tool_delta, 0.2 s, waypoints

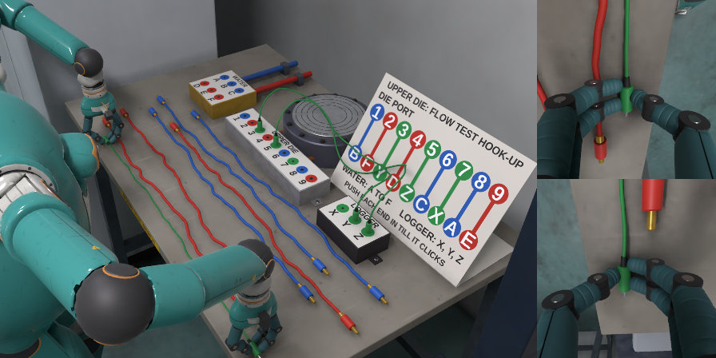R -28 955 659, 0 100 1, 84 -1 54, 6, tips 0 -14 144, 12 9 146, -12 9 145. L -447 956 1319, 1 100 1, -85 1 -53, 7, tips 0 12 143, 12 -12 145, -12 -11 145. Base. Camera 1830, 0 64 77, 100 0 0

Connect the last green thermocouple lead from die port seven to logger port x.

R501502487500500500494t500527486i500480490m500482491 L502498484499501502493t500478488i500518492m500518492 B500500500
